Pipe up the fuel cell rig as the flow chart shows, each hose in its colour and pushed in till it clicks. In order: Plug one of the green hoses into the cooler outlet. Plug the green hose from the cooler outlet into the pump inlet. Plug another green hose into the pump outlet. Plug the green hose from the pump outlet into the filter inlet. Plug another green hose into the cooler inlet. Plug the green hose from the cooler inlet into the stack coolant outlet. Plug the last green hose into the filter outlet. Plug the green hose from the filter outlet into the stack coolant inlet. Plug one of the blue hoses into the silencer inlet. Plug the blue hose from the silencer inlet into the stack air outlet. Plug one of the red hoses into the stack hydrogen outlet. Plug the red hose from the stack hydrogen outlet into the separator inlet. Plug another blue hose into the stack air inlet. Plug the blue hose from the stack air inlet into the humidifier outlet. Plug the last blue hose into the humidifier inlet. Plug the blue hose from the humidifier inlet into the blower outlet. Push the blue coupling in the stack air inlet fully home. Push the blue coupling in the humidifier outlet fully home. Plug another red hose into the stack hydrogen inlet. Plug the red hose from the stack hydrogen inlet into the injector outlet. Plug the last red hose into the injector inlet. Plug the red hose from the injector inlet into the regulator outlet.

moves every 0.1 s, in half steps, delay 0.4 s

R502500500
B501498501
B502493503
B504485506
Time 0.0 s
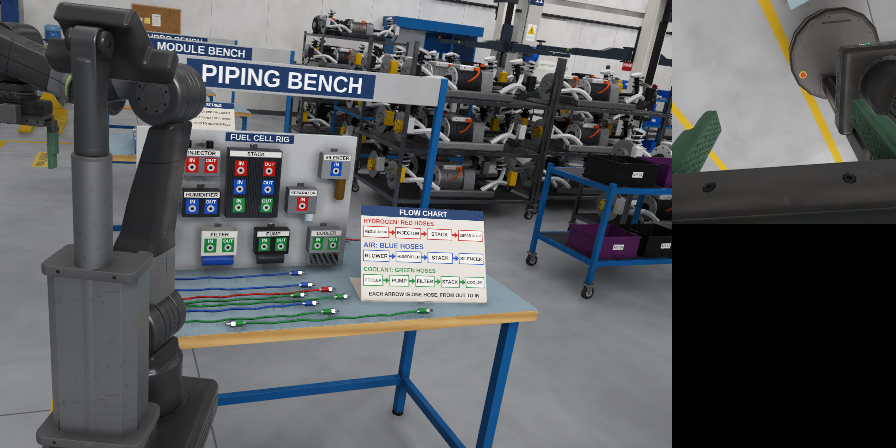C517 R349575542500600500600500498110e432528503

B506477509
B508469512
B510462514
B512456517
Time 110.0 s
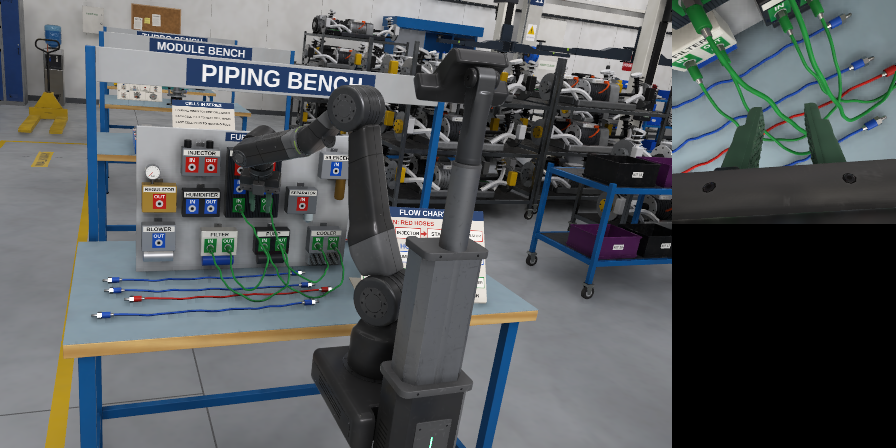C517 R461623661503592538599501489034e518532579

R553554455500536500500
R550566463500536500500
R549574468500538500500
R549580475500538500500
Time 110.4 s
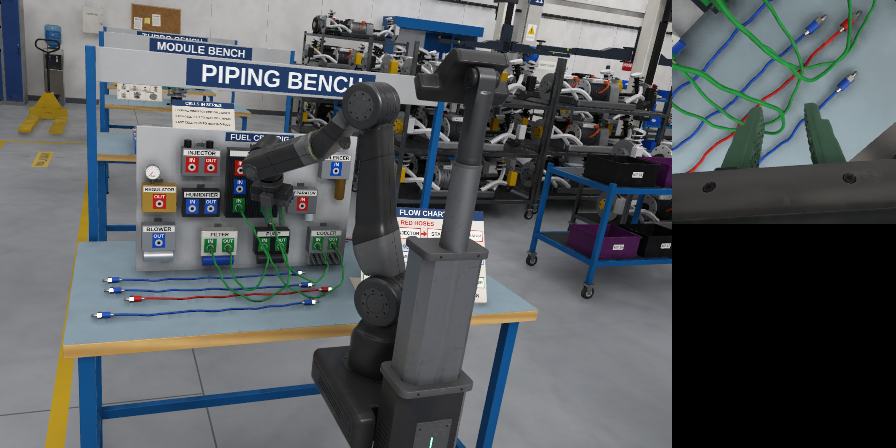C517 R473630648513592536593501462034e524530573

R548582478502536501500
R546582486502536501500
R541578495500536500500
R532568511498536499500
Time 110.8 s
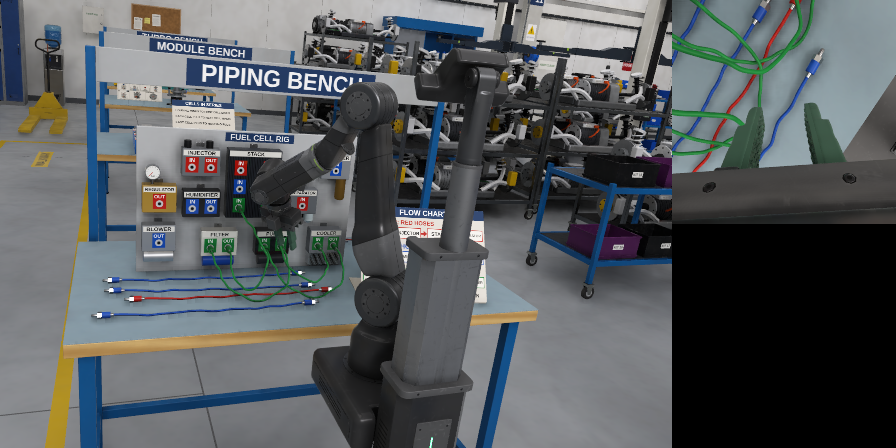C517 R484645641523592531579502439034e521531575

R522558523498532499500
R514550523498522499500
R510540515498512499500
R504522507499506502500
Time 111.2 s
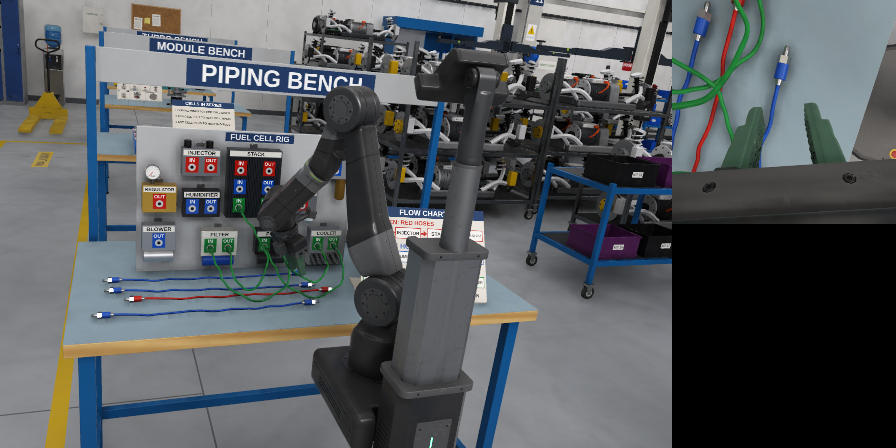C517 R492662640530592525560502420034e511535583

hold
R502500499500500500500
hold
R502504501
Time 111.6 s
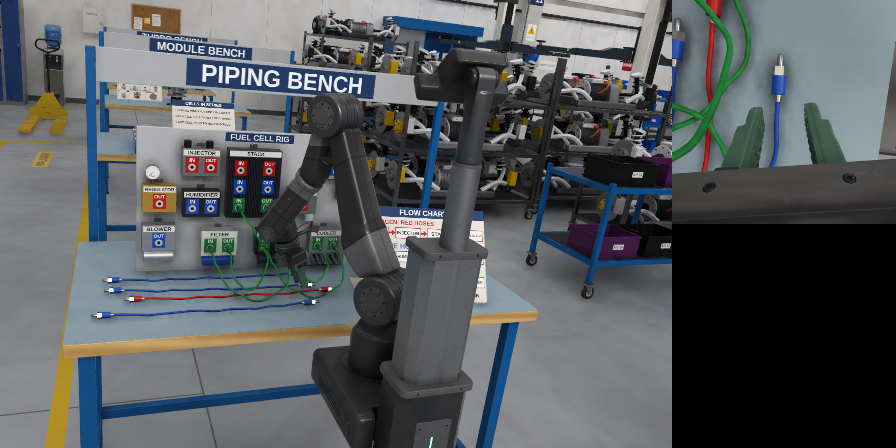C517 R494670644533592520550500413034e504540591

R508522507500496500500
R516544515501494498500
R520556518501494498500
R520558516
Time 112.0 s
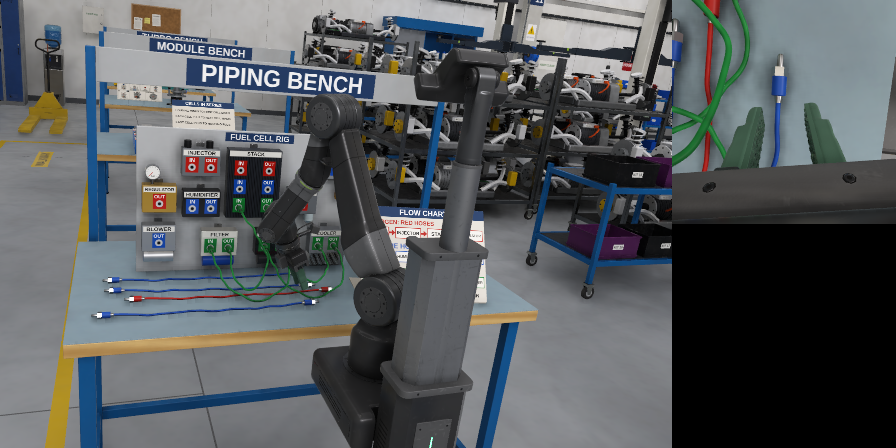C517 R494671644533592519550500413034e504540592

R518546511
R515530506
R510516503
R506510500
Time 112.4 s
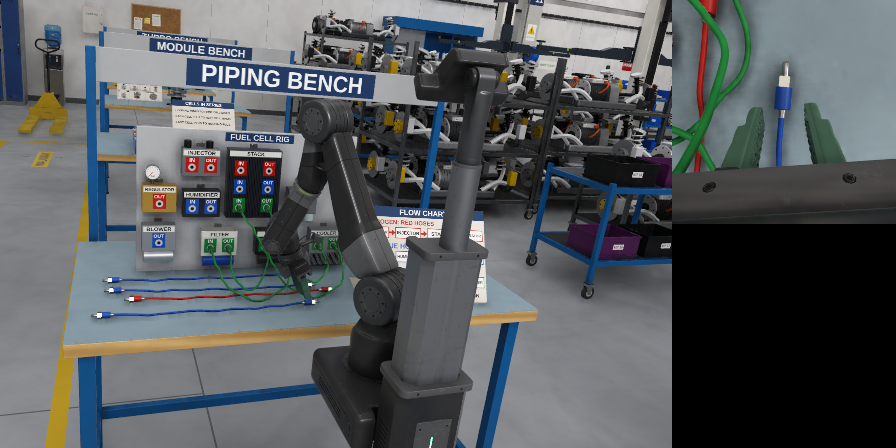C517 R497682647534592521553500415034e498546600

hold
hold
R500500500500500500467
hold
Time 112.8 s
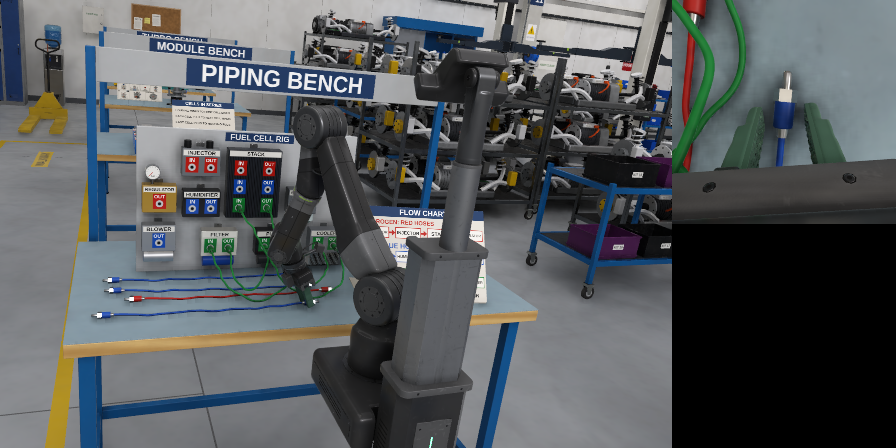C517 R499687649533592521553500415034e496549604

hold
hold
hold
hold
hold
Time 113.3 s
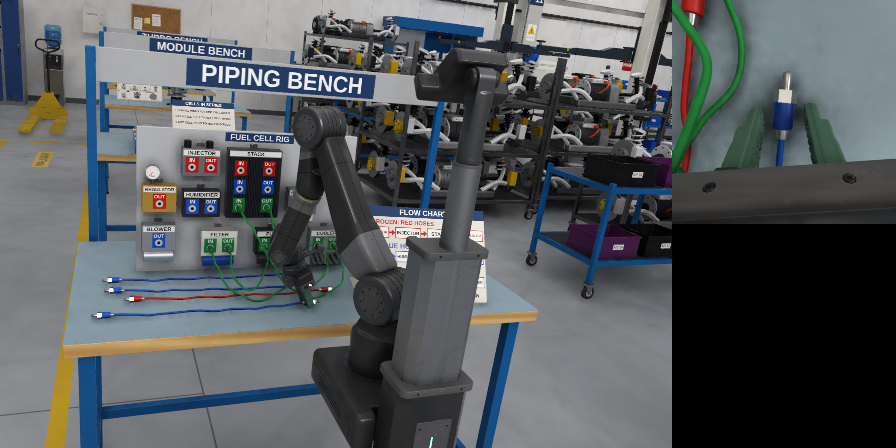C517 R499687649533592521553500415016e496549604

hold
R502468486500496500500
R502438471502490501500
R499422448504482501500
R498422429504476501500
R493418423502472501500
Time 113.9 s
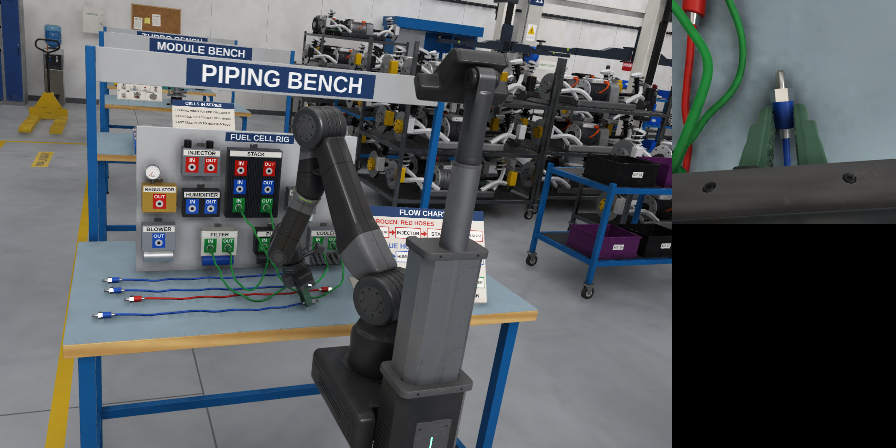C517 R499687648534592521553500415015e498548602

R492414433502468501500
R497410468500464500500
R507408504500464500500
R520408539498464499500
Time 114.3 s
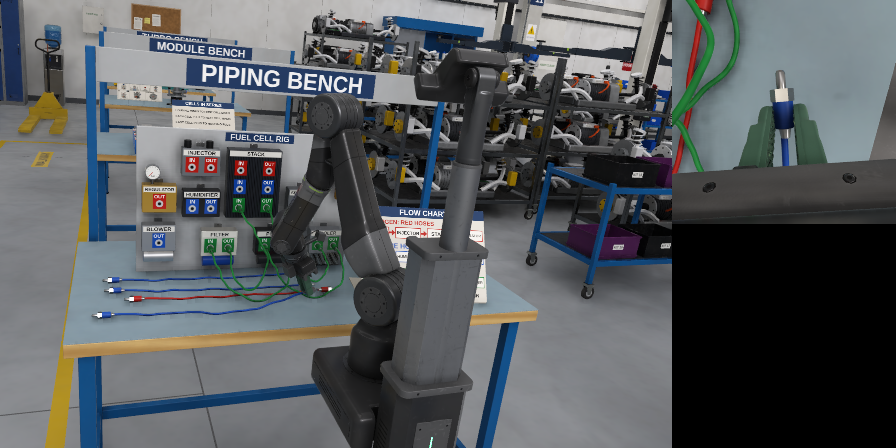C517 R498670637529591528565503424015e511535583

R528412560501466498500
R531416572501466498500
R530418575501468498500
R529420579501468498500
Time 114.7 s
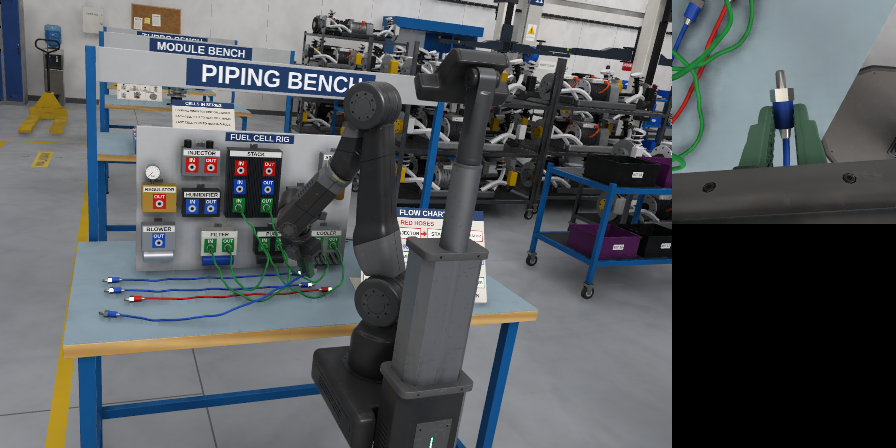C517 R498651632520591535582503443015e532528569

R527426585502468499500
R524432590502466499500
R523438594501466498500
R522446598501468496500
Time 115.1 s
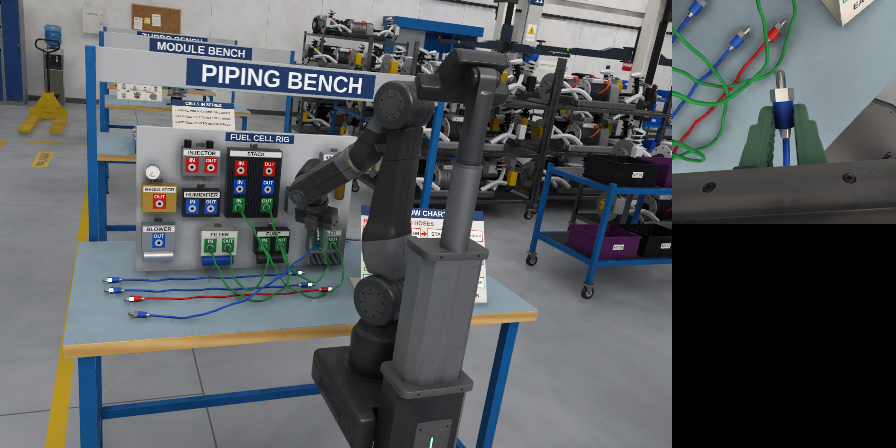C517 R505633647511592538594503465015e542527563

R521450600501468498500
R520452602501468498500
R519454601501468498500
R519456601501468498500
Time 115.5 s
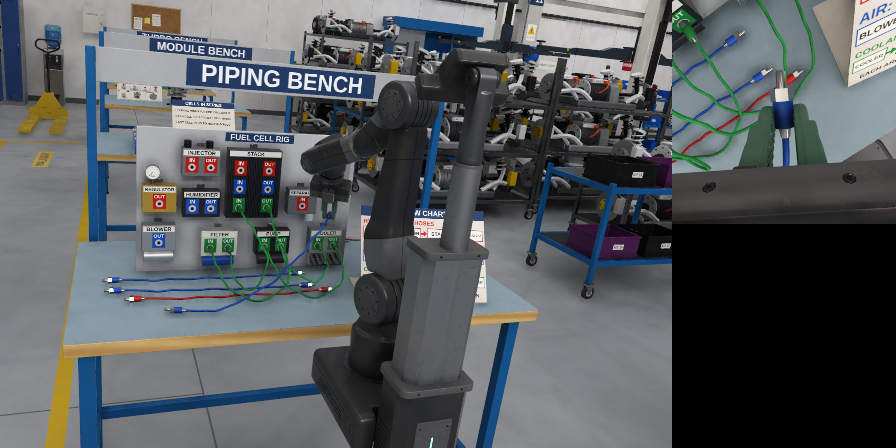C517 R510619666502592540599502489015e540528567

R519456599501468498500
R518462589501470498500
R511470576501476498500
R502480557501486498500
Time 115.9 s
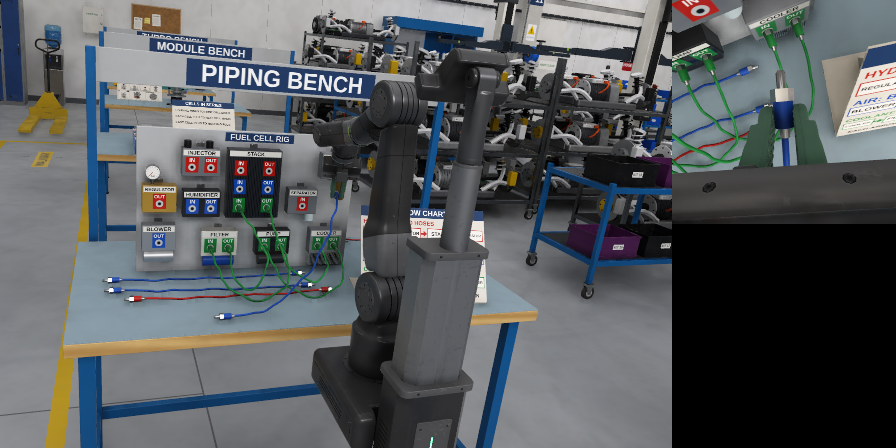C517 R514609688494592540599501513015e536530580

R497488541500494500500
R496494520
R499498504502498501500
hold
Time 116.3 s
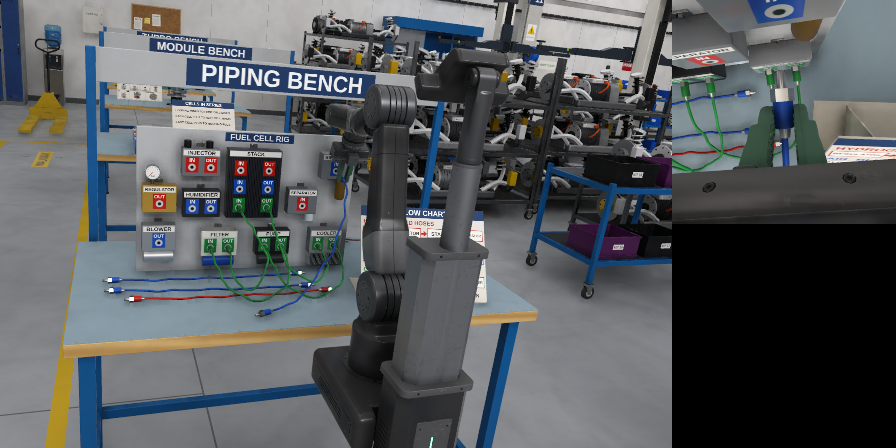C517 R517602706487592537595500532015e534533595

R501498496500500500500
R501498498
hold
hold
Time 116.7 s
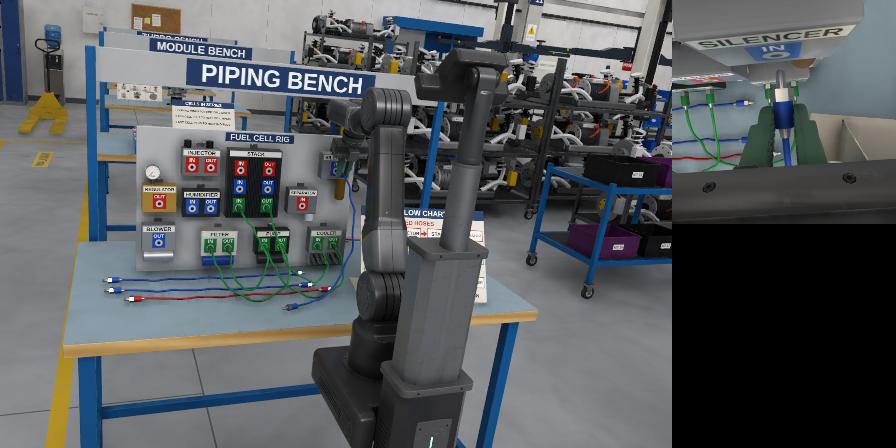C517 R516602711486592538594500534015e534534597

hold
R499498496
R497498495
hold
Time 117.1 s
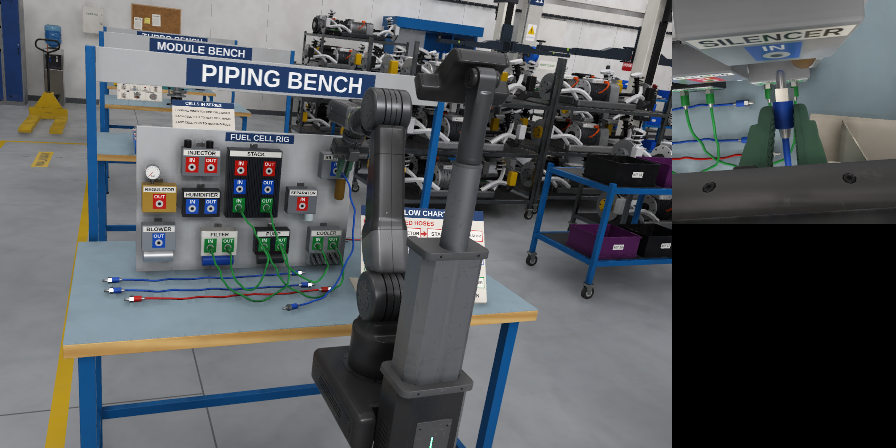C517 R516601711487592537594500534015e534534597

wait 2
R498500506
R496500513
R493500517
R494500513502500501500
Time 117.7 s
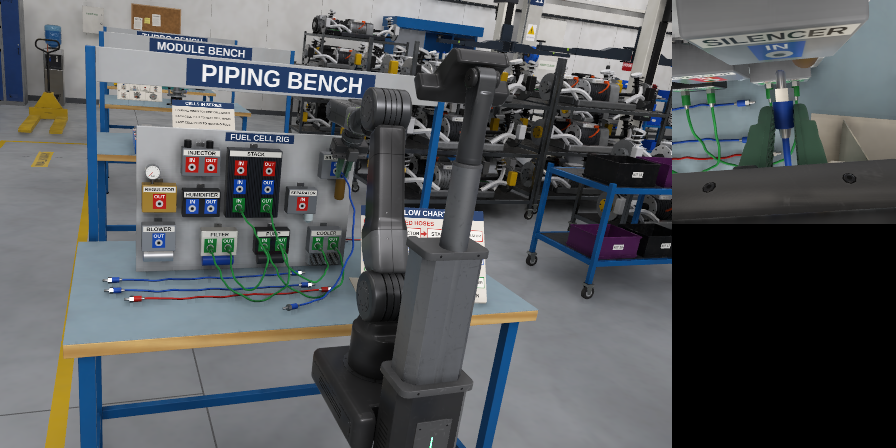C517 R516601710487592537594500534015e534534597

R495498511
R497500512
hold
hold
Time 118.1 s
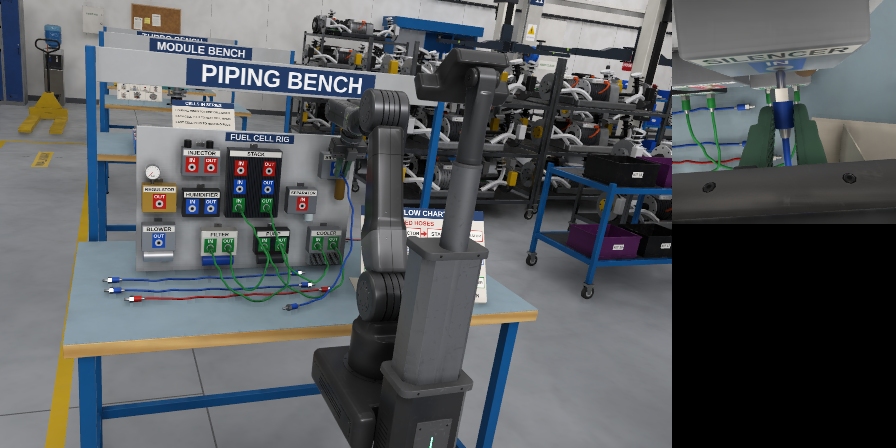C517 R515602714486592538594500534015e533536600

hold
hold
hold
R497502510
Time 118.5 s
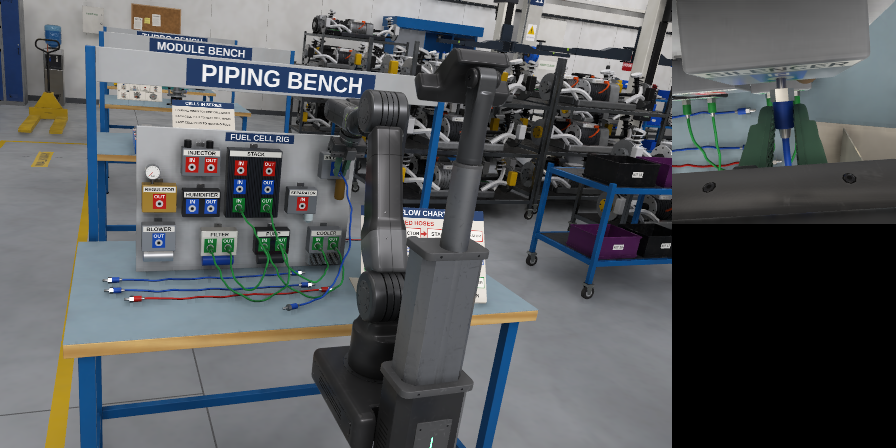C517 R514601715486591538594500534015e532536601

R493502517502500501500
R491502524
R489502530
R490502526
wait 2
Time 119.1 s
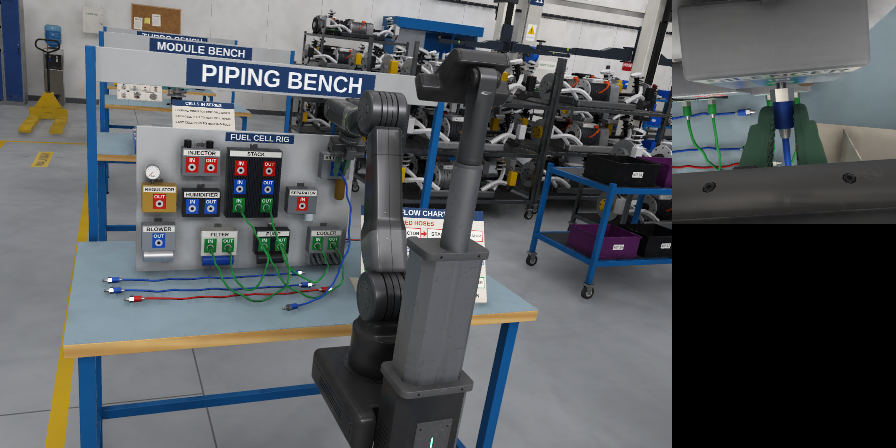C517 R514601716486592538594500534015e532537604

hold
hold
hold
R498502508504500501500
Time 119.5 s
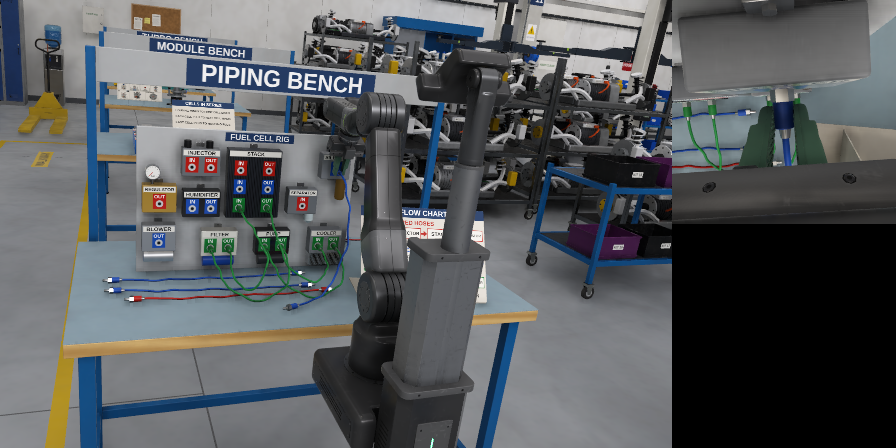C517 R514601717487592536594500534015e531538605

R501502496502500501500
R502502492
hold
hold
R501500498
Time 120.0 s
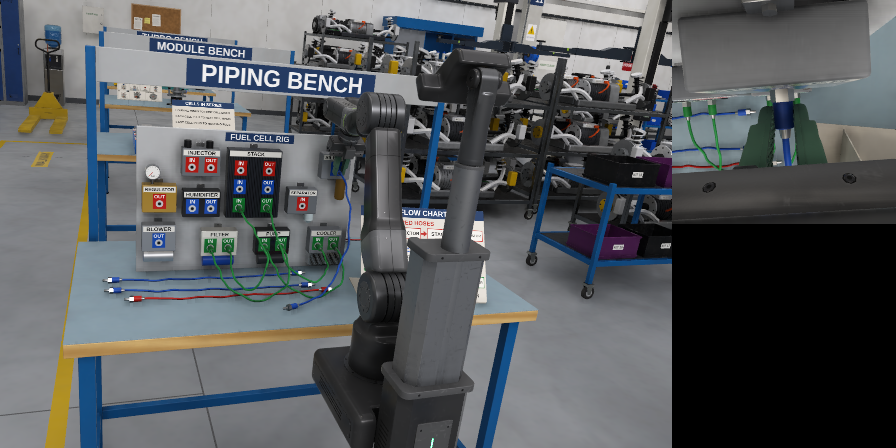C517 R514601717487592537594500534015e532537604

R499500502498500499515
hold
hold
hold
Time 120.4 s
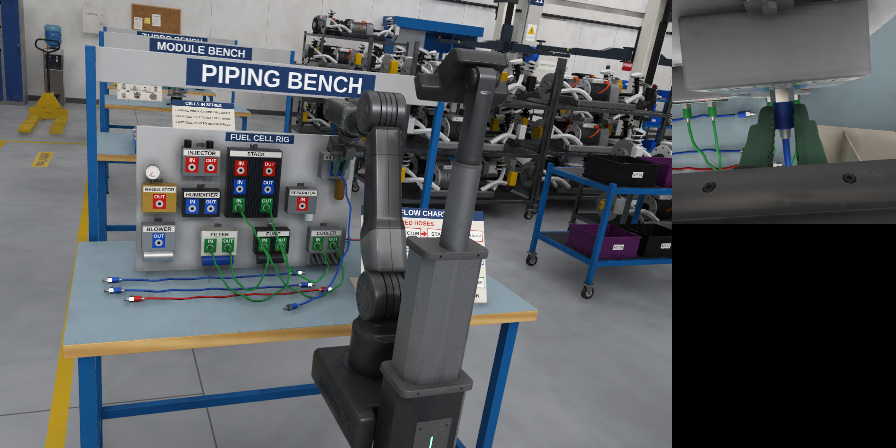C517 R514601717486592537594500534015e532537603

hold
hold
R504476480502498501500
R509456463502494501503
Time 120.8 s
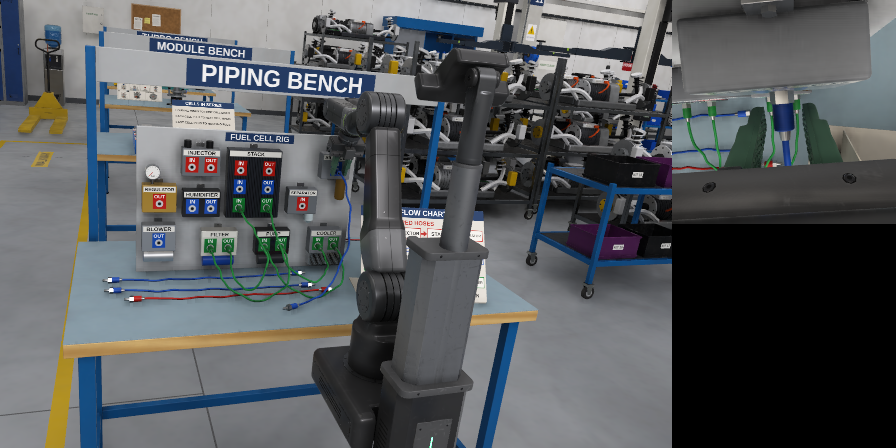C517 R513602717487592537594500534030e532537604

R510468438500482500500
R508498421499470498500
R506522414501464498500
R505532412500462500500
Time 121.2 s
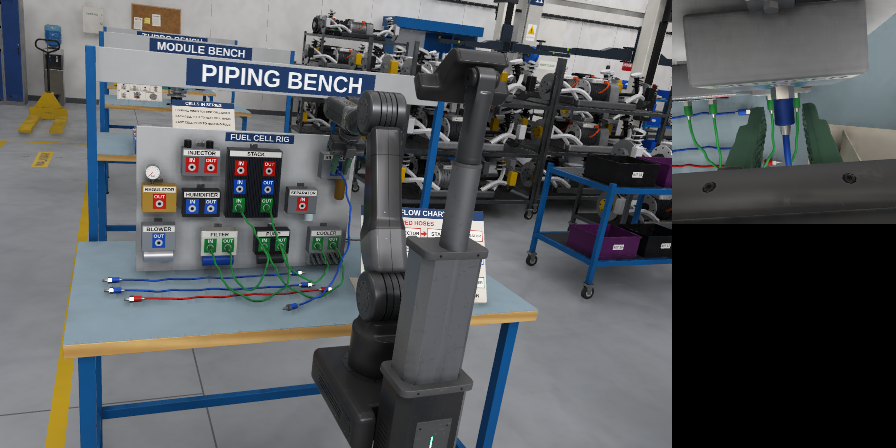C517 R514597714486592537593500536030e533535600

R500538413500462500500
R498542414501462498500
R496544413501462498500
R495546415500462500500
